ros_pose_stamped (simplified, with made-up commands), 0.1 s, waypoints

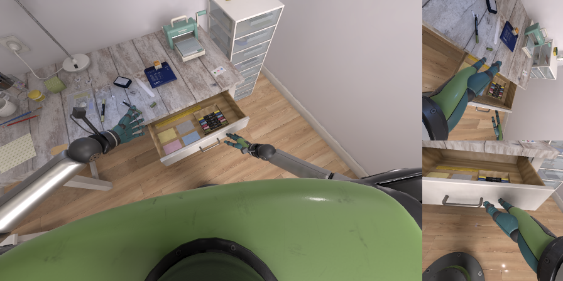R 347 -170 652, -11 49 -86, 99 4 -10, 46, tips 69 88 87, 34 145 95, 4 153 103, -23 148 93, -50 124 82. L 446 180 932, 33 -92 -20, -63 -38 68, 47, tips 69 -88 87, 34 -146 94, 6 -155 101, -23 -148 93, -50 -124 81. Camera 107 -10 1427, 39 -7 -92, -17 -99 0
right_pose: {position: {x: 0.3471, y: -0.1700, z: 0.6523}, orientation: {x: -0.679, y: -0.686, z: -0.140, w: 0.219}}
right_gripper: {position: 0.0458}
right_thumb: {thumb_x: 0.0687, thumb_y: 0.0879, thumb_z: 0.0867}
right_index: {index_x: 0.0338, index_y: 0.1446, index_z: 0.0953}
right_middle: {middle_x: 0.0041, middle_y: 0.1529, middle_z: 0.1031}
right_ring: {ring_x: -0.0233, ring_y: 0.1480, ring_z: 0.0934}
right_little: {little_x: -0.0497, little_y: 0.1238, little_z: 0.0819}
left_pose: {position: {x: 0.4462, y: 0.1800, z: 0.9317}, orientation: {x: 0.755, y: -0.176, z: 0.344, w: 0.529}}
left_gripper: {position: 0.0474}
left_thumb: {thumb_x: 0.0686, thumb_y: -0.0879, thumb_z: 0.0866}
left_index: {index_x: 0.0340, index_y: -0.1459, index_z: 0.0935}
left_middle: {middle_x: 0.0056, middle_y: -0.1546, middle_z: 0.1010}
left_ring: {ring_x: -0.0230, ring_y: -0.1482, ring_z: 0.0932}
left_little: {little_x: -0.0498, little_y: -0.1241, little_z: 0.0815}

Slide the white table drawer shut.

right_pose: {position: {x: 0.4132, y: -0.1476, z: 0.6531}, orientation: {x: -0.676, y: -0.690, z: -0.139, w: 0.220}}
right_gripper: {position: 0.0472}
right_thumb: {thumb_x: 0.0686, thumb_y: 0.0882, thumb_z: 0.0861}
right_index: {index_x: 0.0348, index_y: 0.1466, index_z: 0.0923}
right_middle: {middle_x: 0.0072, middle_y: 0.1597, middle_z: 0.0933}
right_ring: {ring_x: -0.0234, ring_y: 0.1475, ring_z: 0.0939}
right_little: {little_x: -0.0496, little_y: 0.1241, little_z: 0.0820}
left_pose: {position: {x: 0.4465, y: 0.1804, z: 0.9314}, orientation: {x: 0.758, y: -0.170, z: 0.343, w: 0.528}}
left_thumb: {thumb_x: 0.0680, thumb_y: -0.0881, thumb_z: 0.0866}
left_index: {index_x: 0.0339, index_y: -0.1460, index_z: 0.0936}
left_middle: {middle_x: 0.0053, middle_y: -0.1562, middle_z: 0.0980}
left_ring: {ring_x: -0.0232, ring_y: -0.1473, ring_z: 0.0936}
left_little: {little_x: -0.0494, little_y: -0.1239, little_z: 0.0821}
